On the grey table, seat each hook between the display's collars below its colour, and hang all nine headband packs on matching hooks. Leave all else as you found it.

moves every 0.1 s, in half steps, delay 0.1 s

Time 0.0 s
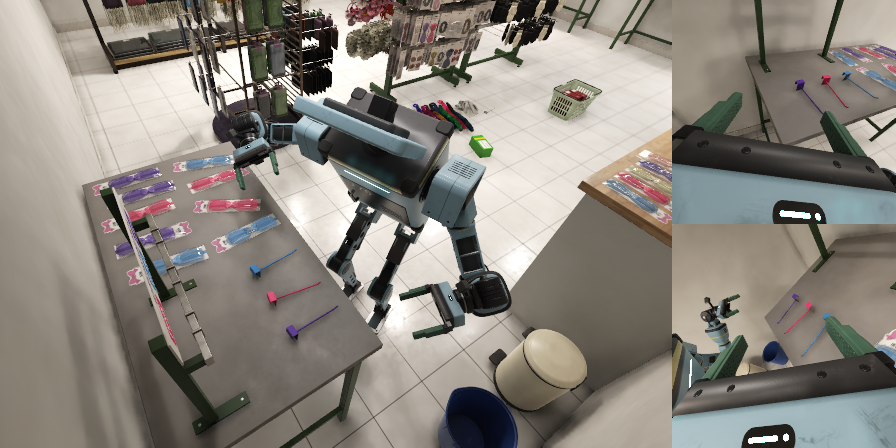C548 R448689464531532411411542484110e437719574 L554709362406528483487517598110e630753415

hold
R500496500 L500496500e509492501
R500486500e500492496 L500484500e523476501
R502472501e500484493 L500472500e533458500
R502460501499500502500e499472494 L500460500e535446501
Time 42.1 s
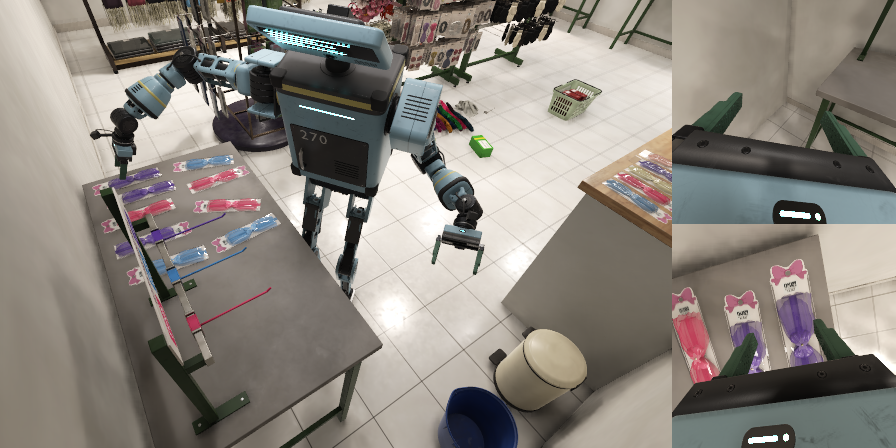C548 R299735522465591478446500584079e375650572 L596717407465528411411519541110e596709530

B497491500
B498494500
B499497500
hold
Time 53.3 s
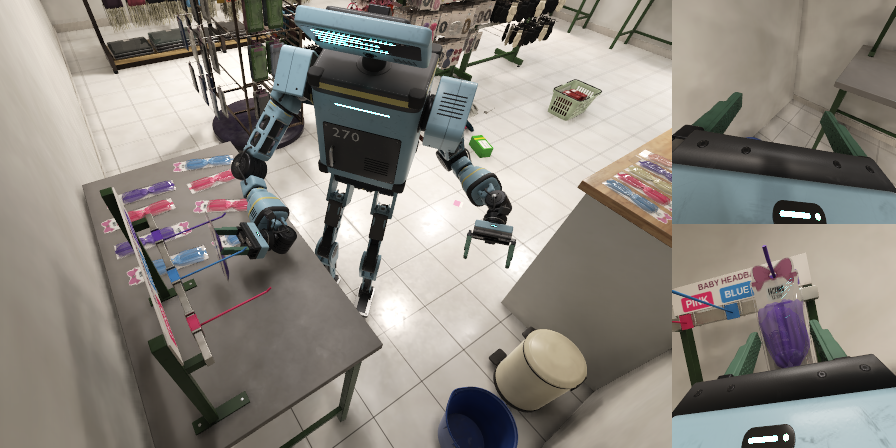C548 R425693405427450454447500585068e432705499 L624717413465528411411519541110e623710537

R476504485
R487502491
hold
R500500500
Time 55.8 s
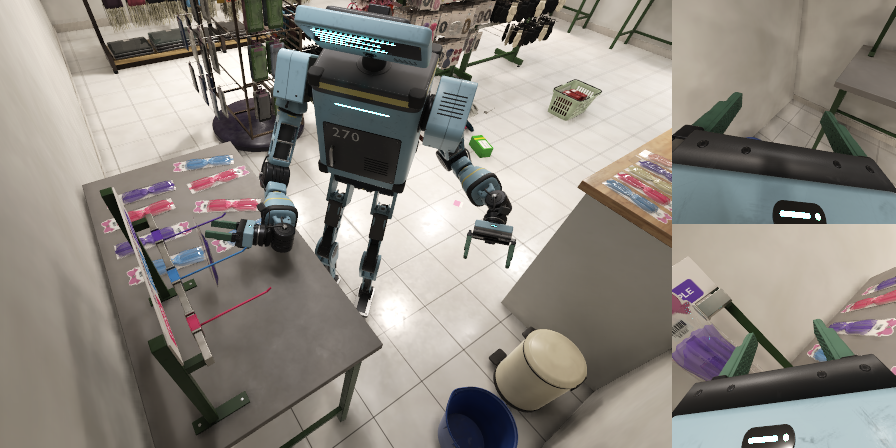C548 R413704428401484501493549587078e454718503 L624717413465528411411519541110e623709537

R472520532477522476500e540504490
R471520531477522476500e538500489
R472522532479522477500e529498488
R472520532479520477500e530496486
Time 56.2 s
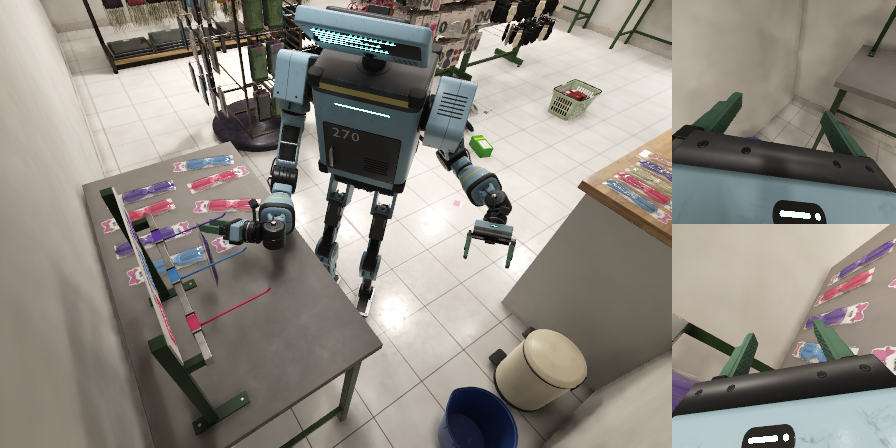C548 R406708435402503518516562577078e463719501 L624717413465528411411519541110e623710537

R471522531477520476500e529496485
R473522530477522476500
R474522529476522478500
R474520526478520479500
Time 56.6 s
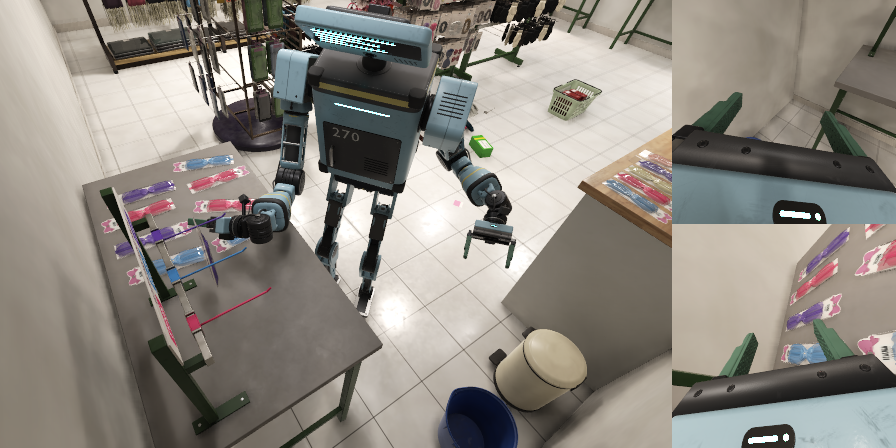C548 R400713442408524531539569561078e468718498 L624717413465528411411519541110e623710537

R474520526478520479500
R475520524476522478500
R476520523476522478500
R475520520476522478500
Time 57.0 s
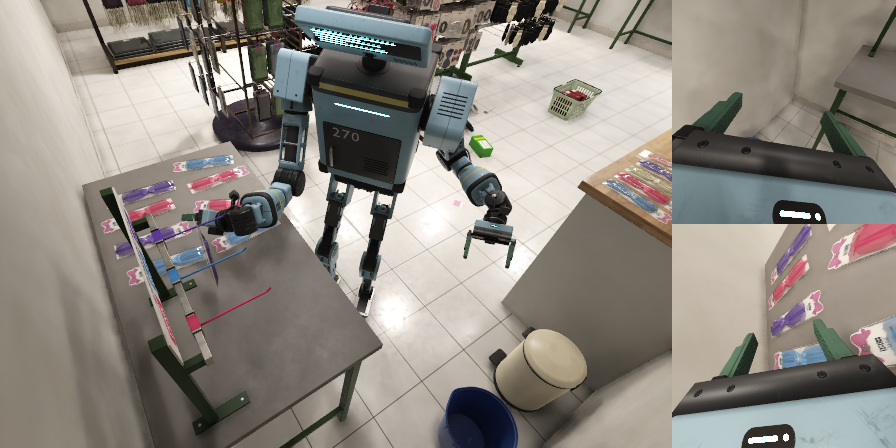C548 R395718448419545539558570541078e467716495 L624717413465528411411519541110e623710537

R475520520475520479500
R475518517474520481500
R476518515474522481500
R477516514474522481500
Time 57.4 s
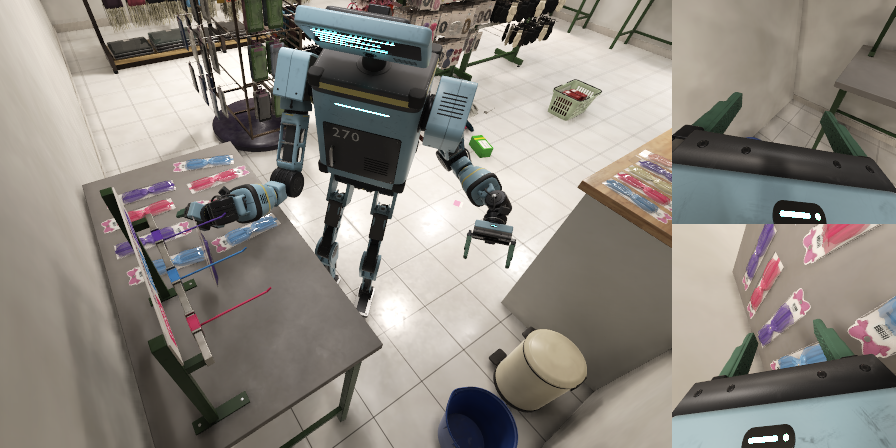C548 R389722452434564540574565518078e465713491 L624717413465528411411519541110e623710537

R476516511473522483500
R475514510472520484500
R476514508472520484500
R476514508474524486500
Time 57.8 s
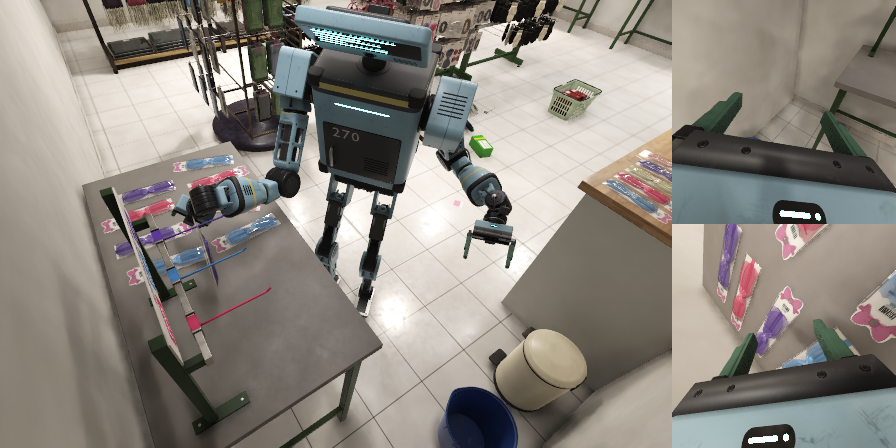C548 R384726455450579535583556492078e462710488 L624717413465528411411519541110e623710537

R476514508474524486500
R476514508473524487500
R476510508474524488500
R476510508476526489500
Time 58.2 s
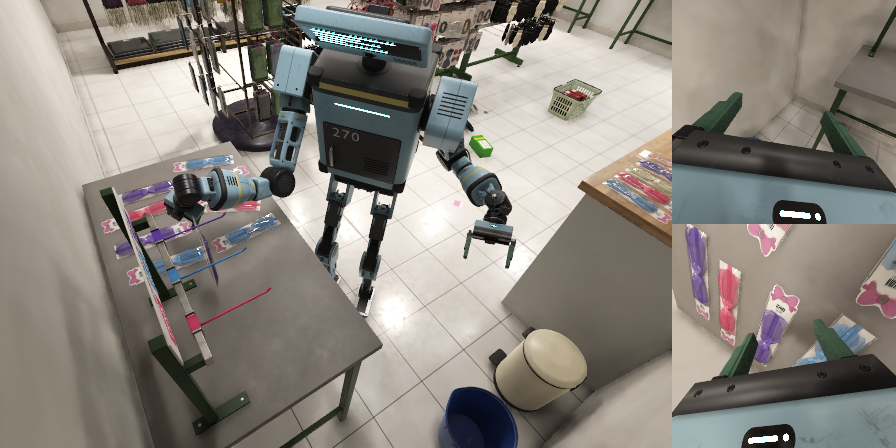C548 R379729457464590525584543467078e458707485 L624717413465528411411519541110e623710537

R476508508474528488500
R476508508474526488500
R474506507473526490500
R474506507474526493500
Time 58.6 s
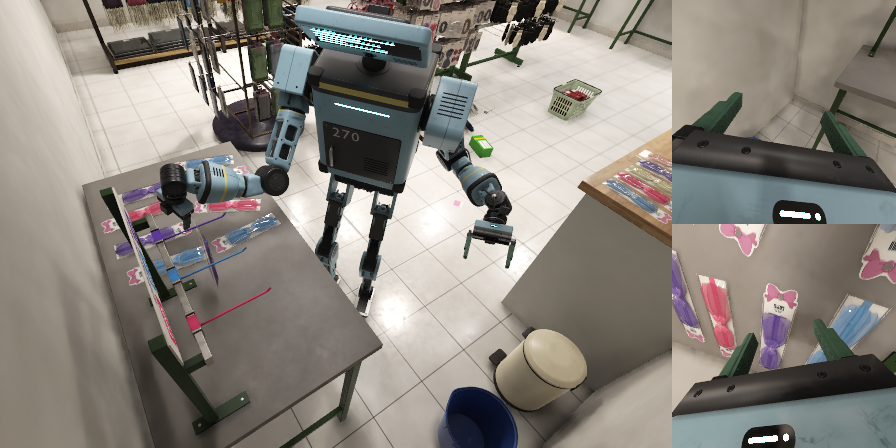C548 R374731458476596513578527444078e453704483 L624717413465528411411519541110e623710537

R475504505473526494500
R475504505472526499500
R473504504473526504500
R473506504474526507500
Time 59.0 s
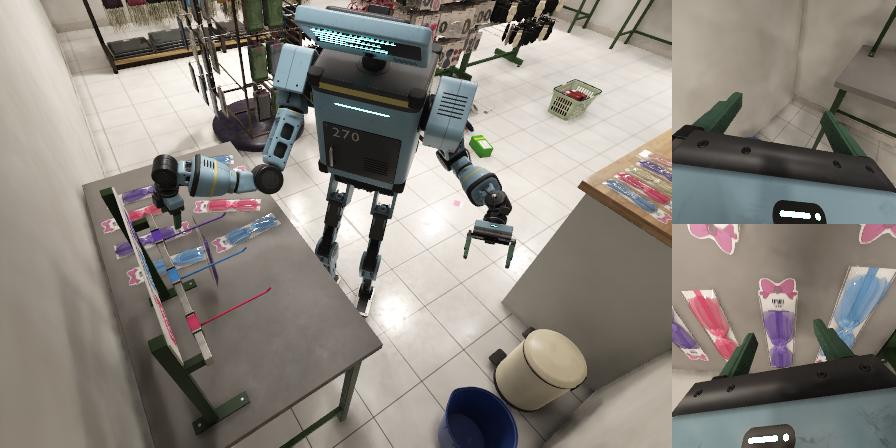C548 R368732460481598497566510425078e450702482 L624717413465528411411519541110e623710537

R475508503477522509500
R478518500486514507500
R486526496492508505500
R492518497
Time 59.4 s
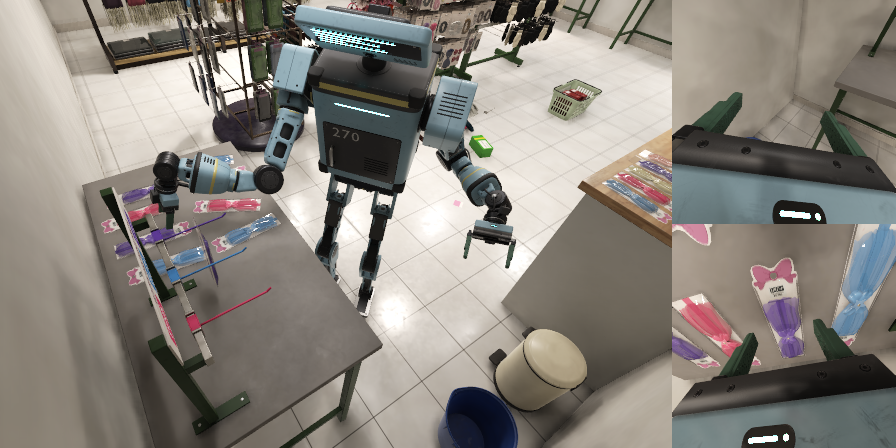C548 R363734460474595485553501415078e451703482 L624717413465528411411519541110e623710537

hold
hold
hold
R498516499
R492534497501500498500
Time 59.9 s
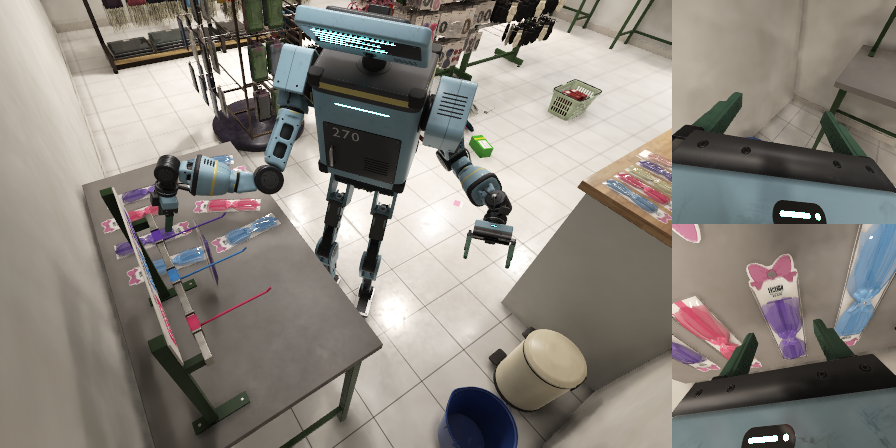C548 R362737460473595484551500414078e451703483 L624717413465528411411519541110e623710537

R488550497
R487556494
R487550494
R490534494
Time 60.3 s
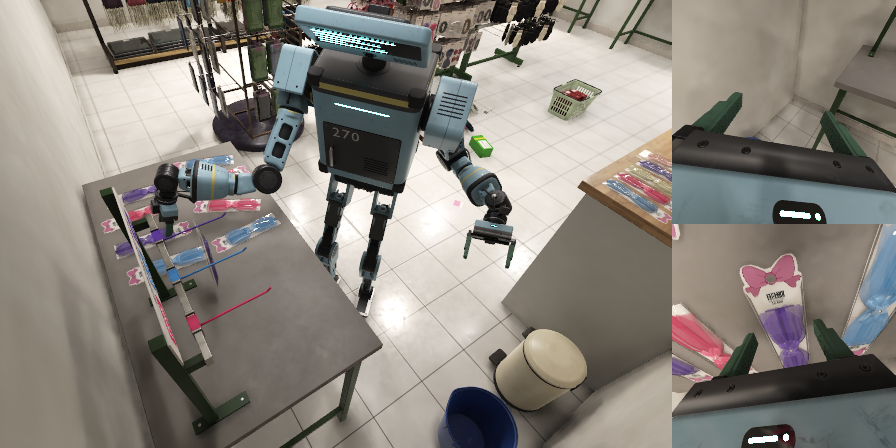C548 R360746459474595484551500414078e449705485 L624717413465528411411519541110e623710537

R495518497
hold
R500502500500500500500
R500502500500500500497
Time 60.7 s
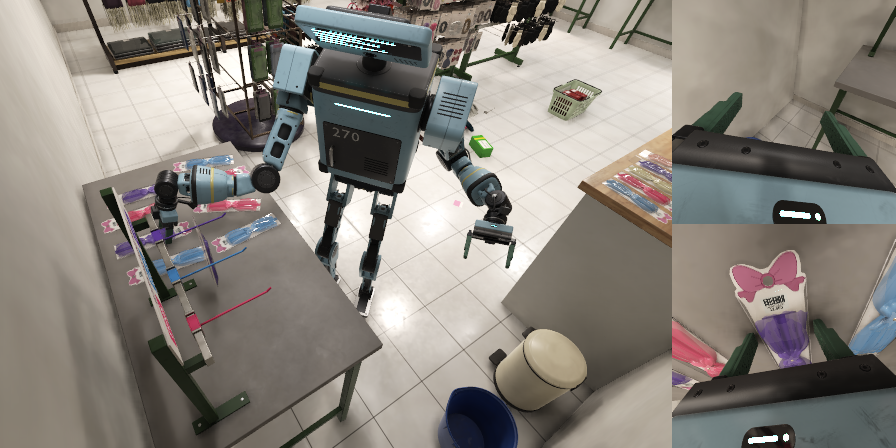C548 R359751458473595484552500414079e448705486 L624717413465528411411519541110e623710537

R500502500500500500496
hold
R500502500500500500497
hold
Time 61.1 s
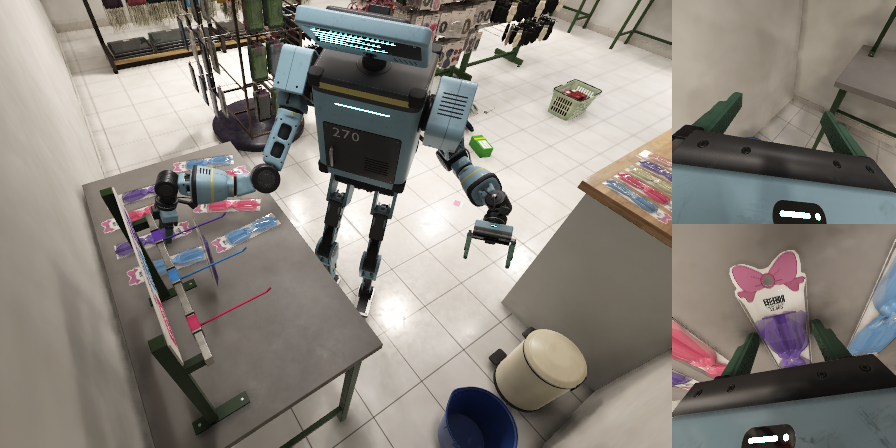C548 R359751458473595484552500414072e448705486 L624717413465528411411519541110e623710537

R500502500500500500497
hold
R500502500500500500497
hold
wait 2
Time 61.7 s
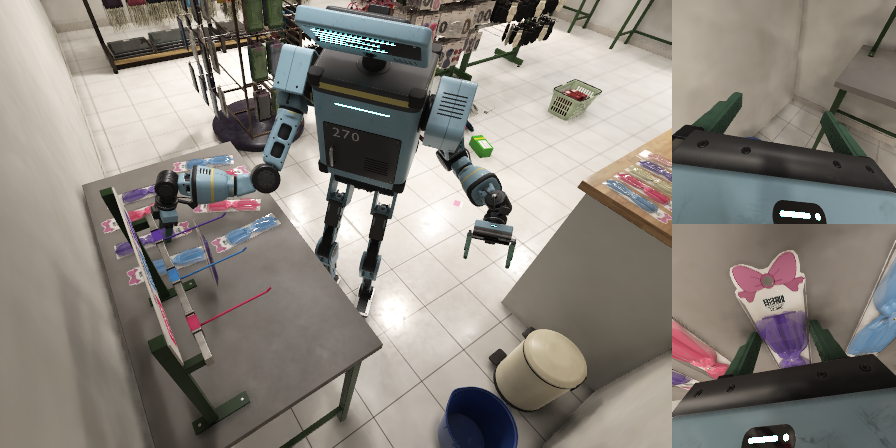C548 R358751458473595484551500414068e448705486 L624717413465528411411519541110e623710537

hold
R500480500
R503460499502498501500
R510452495508486503500e505488484
R520460494518476502500
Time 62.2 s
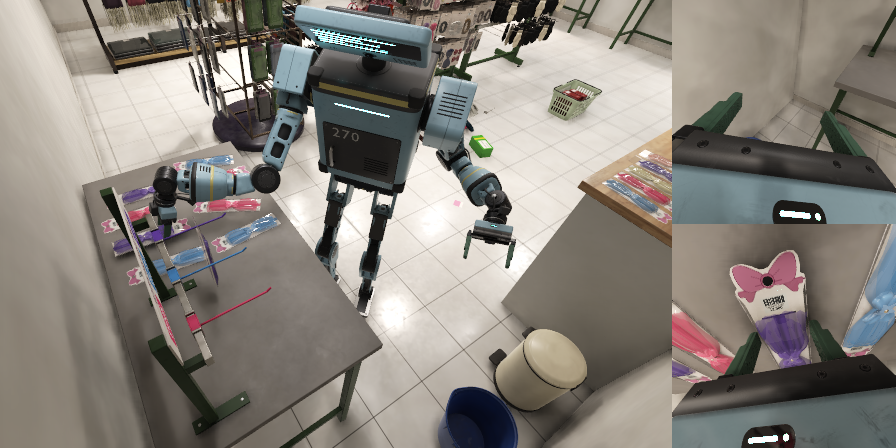C548 R359746458473595485553501415068e448704485 L624717413465528411411520541110e623710537

R526466493522470502500
R527472496522468502500
R527474496521468504500
R525474495520468506500
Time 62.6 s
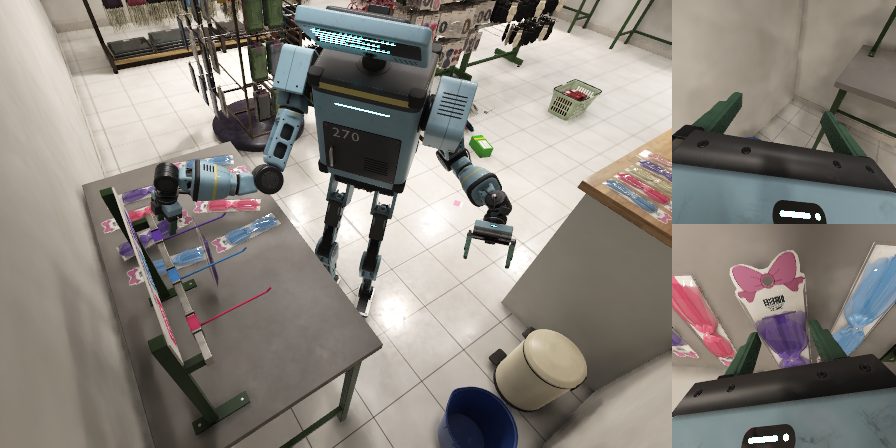C548 R364738457474596493570515430068e450704484 L624717413465528411411519541110e623710537

R527474491520466506500
R526474493520468506500
R526476493521468508500
R524476492521468508500
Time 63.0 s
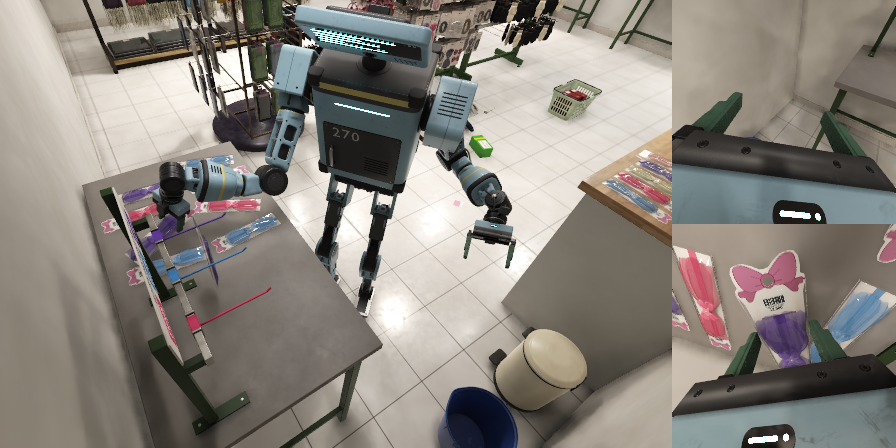C548 R370733455470595501584527453068e453705485 L624717413465528411411519541110e623709537

R524476492521468508500
R524478492519468507500
R526478493519468507500
R527478491521468508500
